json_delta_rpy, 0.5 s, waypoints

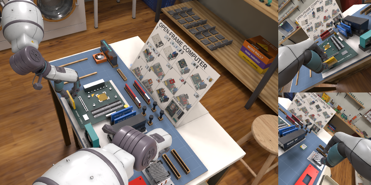R 751 -429 183, 0 0 -100, 95 32 0, 10, tips 21 36 154, 24 79 155, 9 54 93. L 584 3 91, 1 1 -100, -99 -11 -1, 1, tips 22 -45 153, 34 -67 154, 9 -67 155. Camera 501 -738 926, 33 58 -75, 91 -41 8

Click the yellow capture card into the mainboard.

{"right": {"position": {"x": 0.2, "y": 0.1, "z": -0.1}, "thumb": {"thumb_x": -0.1, "thumb_y": 0.0, "thumb_z": 0.0}, "index": {"index_x": -0.2, "index_y": -0.5, "index_z": 0.2}, "middle": {"middle_x": 0.0, "middle_y": 0.1, "middle_z": -0.7}}, "left": {"position": {"x": -0.2, "y": -0.2, "z": -9.1}, "rotation": {"roll": 0.2, "pitch": -0.2, "yaw": 0.0}, "grip": 0.00, "thumb": {"thumb_x": 4.5, "thumb_y": -34.0, "thumb_z": -15.6}, "index": {"index_x": -4.3, "index_y": 18.0, "index_z": -8.0}, "middle": {"middle_x": -2.0, "middle_y": 19.8, "middle_z": -11.0}}}
